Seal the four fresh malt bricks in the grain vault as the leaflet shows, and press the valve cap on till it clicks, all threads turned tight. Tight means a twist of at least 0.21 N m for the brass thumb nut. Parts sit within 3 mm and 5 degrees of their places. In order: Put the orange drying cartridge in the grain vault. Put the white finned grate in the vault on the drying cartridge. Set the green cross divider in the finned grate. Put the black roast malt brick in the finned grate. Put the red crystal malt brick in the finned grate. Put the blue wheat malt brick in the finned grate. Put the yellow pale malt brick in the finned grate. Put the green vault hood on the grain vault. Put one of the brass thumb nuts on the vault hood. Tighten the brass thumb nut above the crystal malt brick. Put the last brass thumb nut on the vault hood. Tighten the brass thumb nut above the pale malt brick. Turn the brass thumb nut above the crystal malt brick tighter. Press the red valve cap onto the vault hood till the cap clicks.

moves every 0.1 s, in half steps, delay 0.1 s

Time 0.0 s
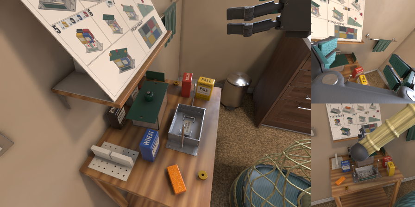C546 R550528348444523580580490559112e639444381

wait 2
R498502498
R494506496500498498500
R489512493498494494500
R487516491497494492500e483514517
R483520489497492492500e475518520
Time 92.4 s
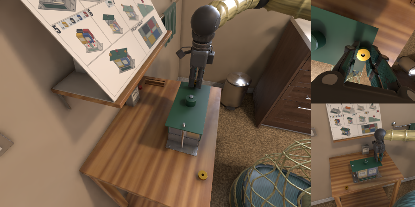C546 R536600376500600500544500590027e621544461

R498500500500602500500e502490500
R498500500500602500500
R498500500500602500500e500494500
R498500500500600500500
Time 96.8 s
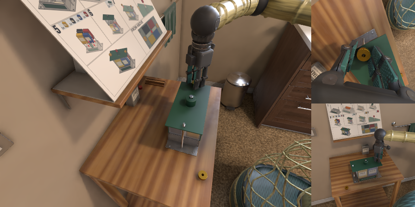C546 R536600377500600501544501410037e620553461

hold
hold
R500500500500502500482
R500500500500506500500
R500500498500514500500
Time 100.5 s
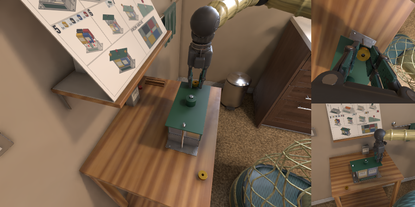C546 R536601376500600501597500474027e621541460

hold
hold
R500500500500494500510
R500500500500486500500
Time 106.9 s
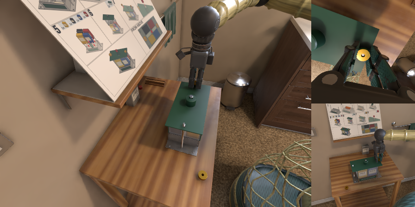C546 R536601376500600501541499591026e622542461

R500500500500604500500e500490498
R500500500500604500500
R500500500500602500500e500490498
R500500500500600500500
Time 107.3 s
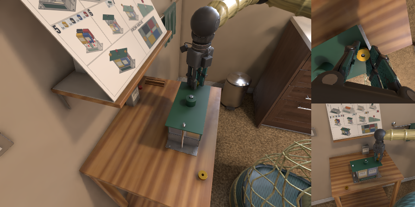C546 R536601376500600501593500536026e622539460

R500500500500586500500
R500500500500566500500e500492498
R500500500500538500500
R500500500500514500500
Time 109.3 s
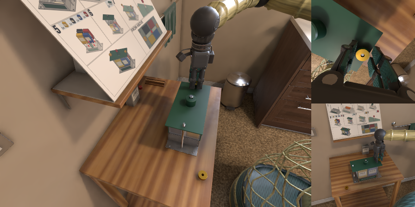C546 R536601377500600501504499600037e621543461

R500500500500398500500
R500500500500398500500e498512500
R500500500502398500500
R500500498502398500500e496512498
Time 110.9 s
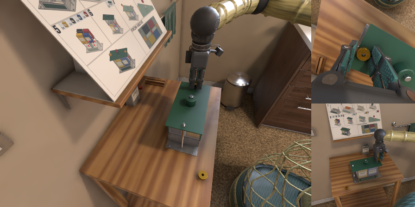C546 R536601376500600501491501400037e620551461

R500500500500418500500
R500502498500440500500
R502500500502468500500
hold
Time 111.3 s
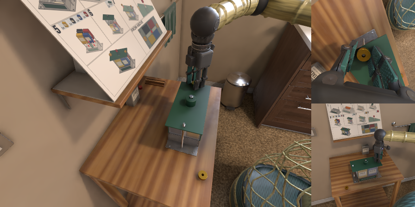C546 R536601376500600501544501410037e620552461

R500498498
hold
R500500500500500500482
R500500500500502500500
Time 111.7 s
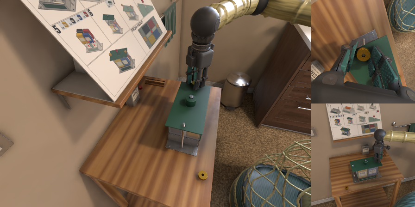C546 R536601376500600502545502411036e620552461

R500500500500506500500
R500500502500514500500
R500500502500526500500
R500500500500548500500e500502500
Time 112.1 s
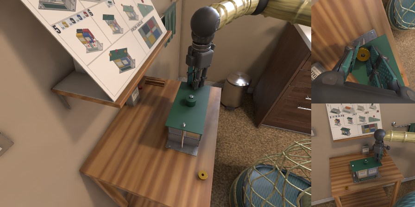C546 R536601376500600502541501409027e620552461

R500500500500570502500
R500500500500588502500
R500500502500600502500e502498502
R500500502500602502500
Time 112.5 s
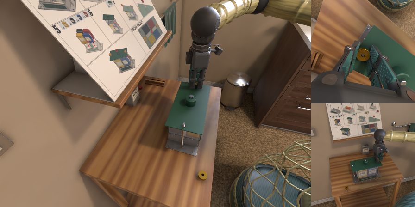C546 R536601376500600502484502401027e620551461

R500500502500602502500
R500500502500604502500e502492500
R500500502500604502500
R500500502500602504500e502498502
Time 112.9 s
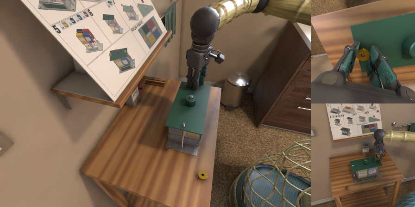C546 R536601376501600502419502441027e620550461

R500500502500602504500
R500500502500604504500
R500500502500604504500e502492500
R500500502500604502500
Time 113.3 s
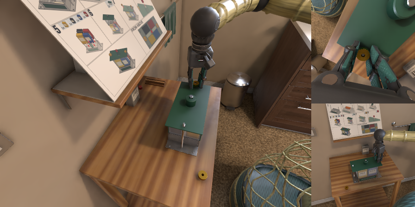C546 R536601376501600502401500515027e620548461

R500500502500602502500e500492498
R500500500502602502500
R500500500502604502500e500494500
R500500500502604502500
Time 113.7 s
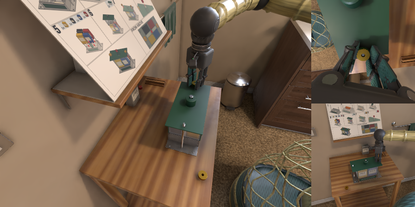C546 R536601376501600502439499579027e620546460

R500500502502602502500
R500500502502602502500e500492498
R500500502502604502500
R500500500502602502500
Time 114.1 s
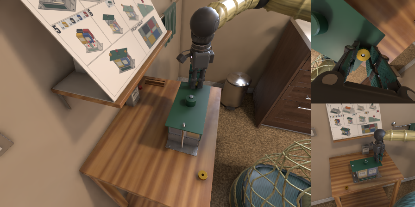C546 R536601376501600501513499599027e621545460

R500500500502602502500e500488498
R500500500502604502500
R500500500500602502500e500490498
R500500500500602502500
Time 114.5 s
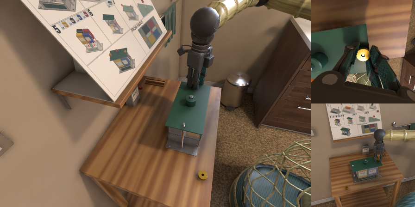C546 R536601376501600502579498562027e621542460

R500500500500602502500e502490500
R500500500500602502500
R500500500500586502500
R500500500500566502500e502492500
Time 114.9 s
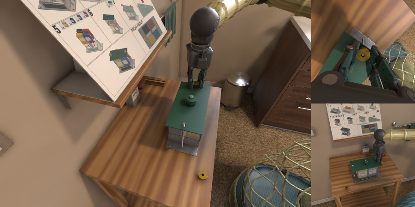C546 R536601376501600501600499491027e621540460

R500500500502538502500
R500500500502514502500
hold
hold
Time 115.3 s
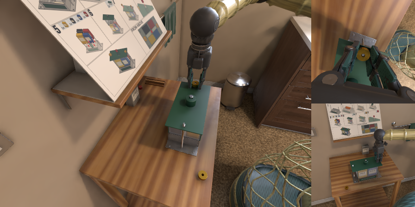C546 R536601376501600501595499468027e621538460

R500500500500496502510
R500500500500486502500
R500500500500466500500
R500498500500442500500
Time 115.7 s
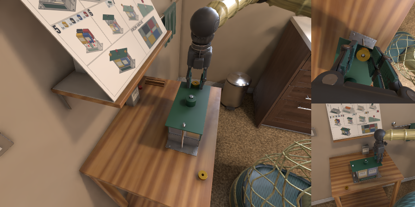C546 R536601376501600501597500476037e621539460

R500498500500420500500e498512500
R500500500500406500500
R500502500500400500500e498520502
R500500498500398500500
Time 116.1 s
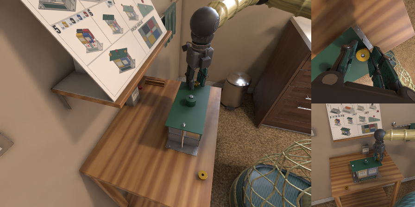C546 R536601377501600501593499537037e621540460

R500500498500398500500
R500498500500398500500e498512500
R500500500500398498500
R500500500500398498500
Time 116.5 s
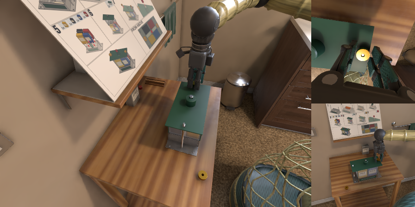C546 R536601377501600501541499591037e621543461

R500500498498398498500e498514500
R500500498498398500500
R500502500500396500500e498514500
R500498500500398500500
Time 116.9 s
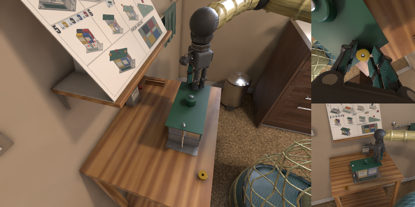C546 R536601376501600501466500594037e621546461

R500500498500398498500
R500500500500398498500e498512500
R500500500500398500500
R500500500498398500500
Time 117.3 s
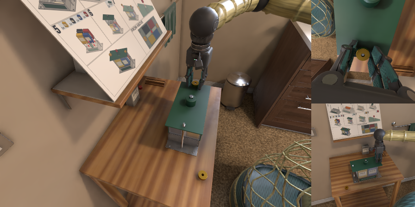C546 R536601376502600501410501543037e620548460

R500498500500398498500e498512500
R500500500500398498500
R500500498500398500500
R500500498500398500500e500504500
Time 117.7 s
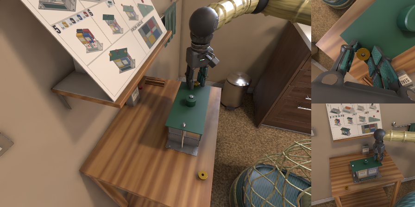C546 R536601377502600502405502468037e620550460

R500500498500398498500
R500500500500398498500e498512500
R500500500500398500500
R502502500500398500500
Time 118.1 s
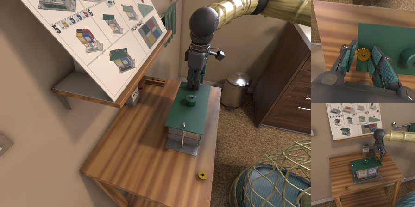C546 R536601376501600502455503411037e620551460

R500500500500398498500e500508500
R500498500500402498500
R500498498498420498500
R500496498498442500500
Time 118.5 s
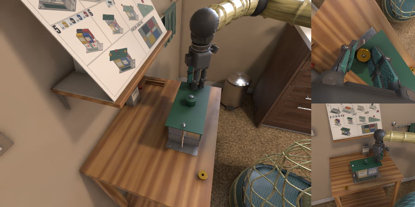C546 R536601377501600502527502404037e620553460

R500500500500468500500
hold
hold
R500500498500500500500
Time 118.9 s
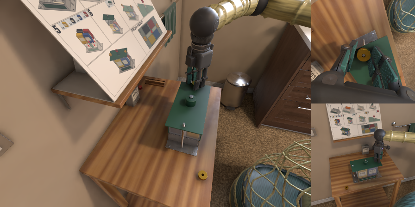C546 R536601377501600502546501411037e620553461

hold
R500500500500500500481
R500498500500502500500
R500498500500506500500e500504500
R500498500500514502500e500504500
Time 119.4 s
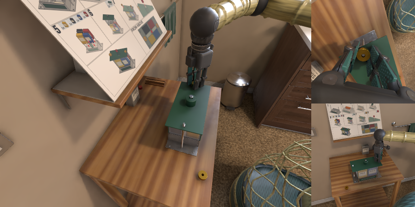C546 R536601376501600502545501411027e620553460

R500498500500526502500
R500498502502550502500
R500498502502572500500e500498500
R500498502502588500500
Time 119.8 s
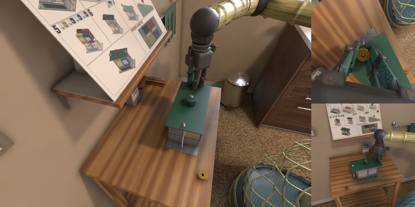C546 R536601376501600502525501403026e620553461

R500498502502598502500
R500498502502602502500e500496500
R500498502502604502500
R500498502502602500500
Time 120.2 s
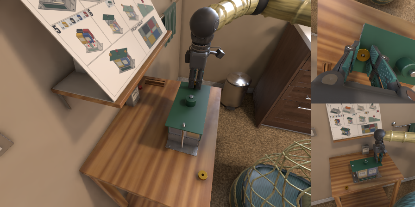C546 R536601376501600501457502410026e620552461

R500498502504602500500e498488496
R500498502504604500500
R500498502502604500500e498494498
R500498502502604502500
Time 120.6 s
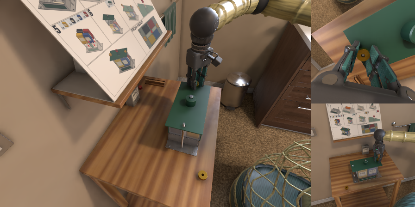C546 R536601376502600501406502466026e620550460

R500498502502602500500
R500498502502602500500e500490498
R500498502502600500500
R500498502502584500500e500496500
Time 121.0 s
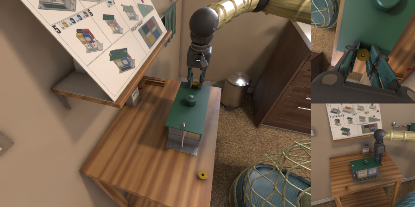C546 R536601376502600501409501541026e620549461

R500498502504560500500
R500498502502532500500
R500498502502512500500
hold
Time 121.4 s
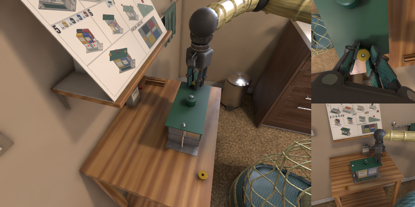C546 R536601376502600501437501577026e620548461

hold
R500500500500500500500
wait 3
R500500500500500500518
hold
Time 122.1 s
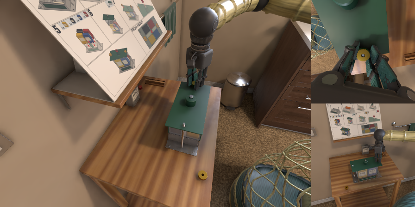C546 R536601376502600501438501578026e620548460

hold
hold
hold
hold
R500480500
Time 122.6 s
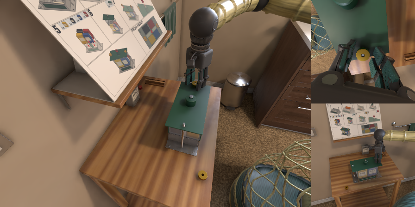C546 R536601376502600501438501578045e620548460

R502460500502498500500
R507454491502494500500
R515460477500490500500
R525474456500480500500
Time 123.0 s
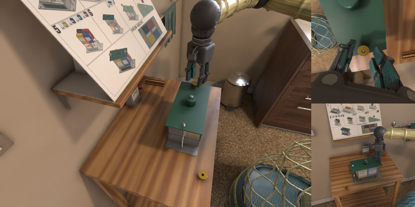C546 R537595376502600502436500577045e620544460

R536492436502468500500e477496479
R543506417502460498500e466504472
R542512409502456498500e460506467
R538518405502454500500e453508459
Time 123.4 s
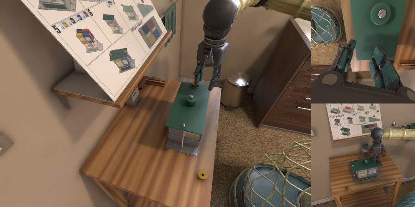C546 R543592363502600503421500561045e616542456

R532524406502454500500
R524530406500456498500
R516534409500456498500
R506540411500454500500e446526441
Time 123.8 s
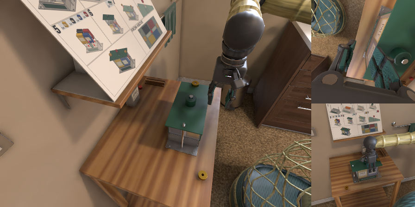C546 R550597342501600505405499531044e605544446

R498544414498454502500
R491548418498456500500
R483550423498456500500
R475552425498454500500e458534441
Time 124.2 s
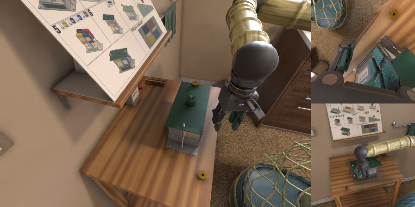C546 R550607324499600505400500497045e594549433

R467554430498454500500e460542439
R458554435496456500500
R448554437496456500500
R446552445496460498500
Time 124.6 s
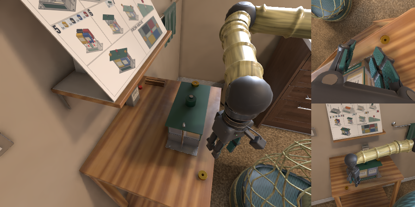C546 R543618308499600503407500463045e585557420

R449546455496464498500
R458536471496474498500
R469524482496482500500
R483512491498490500500
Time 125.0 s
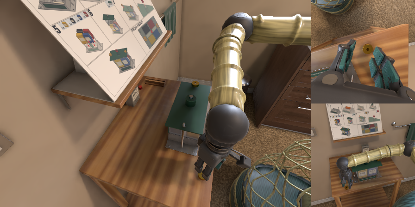C546 R533628298501600501420502440045e580563408

hold
hold
hold
hold
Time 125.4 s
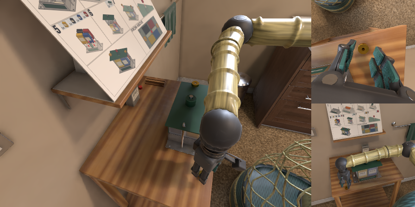C546 R531630297502600500423501436045e579564407

R500510500500500502510
R500522500e502516504
R500532500500500502500e502526502
R500536500
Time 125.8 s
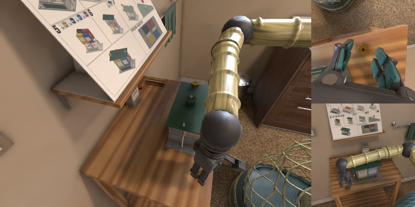C546 R531632297501600500423500436055e579565407

R500530498
R500520498
R500510500
hold
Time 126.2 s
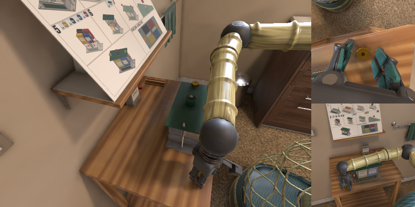C546 R531639297500600500423500436055e579569407

hold
hold
R500500500500502500469
hold
hold
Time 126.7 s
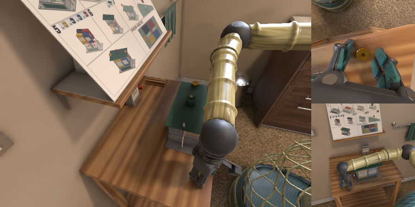C546 R531639297500600500423500437053e579569407

hold
hold
hold
R500498500500500500495
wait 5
R500482500
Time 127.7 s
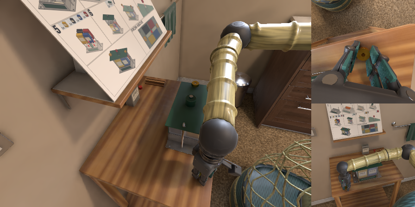C546 R531639297500600500422500437027e579569407

R498460500500498500500
R492434505500488500500
R487416509500476500500
R479410515500466500500e501454508
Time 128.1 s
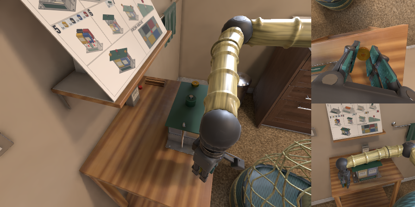C546 R530629298500600500426500432027e579564407

R475412520500458500500
R473420522500456498500
R474426524500456498500
R474434526500454500500
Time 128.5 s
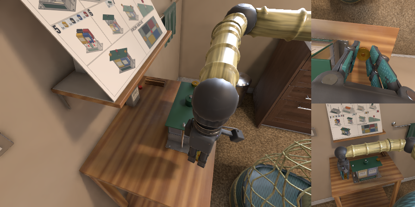C546 R525612302501600499447500415027e580554409

R476442532500454500500
R480450537500456500500e509484517
R483458543500456500500
R485470549502454502500
